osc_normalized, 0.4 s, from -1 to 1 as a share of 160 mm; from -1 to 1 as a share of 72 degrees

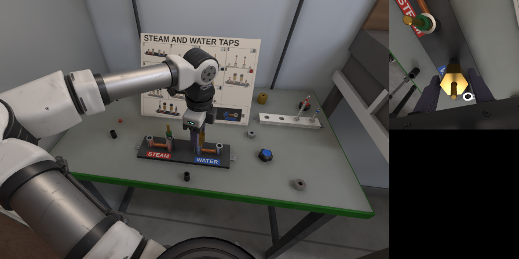R 633 58 88, 0 0 -100, 98 -22 0, 47. Base. Head 8 46. Camera 250 12 515, 69 10 -72, 15 -99 0

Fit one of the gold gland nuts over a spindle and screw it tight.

[0.004, 0.002, 0.002, 0.001, -0.001, 0.198, 0.14, 0.000, 0.000, 0.000, 0.000, 0.000]
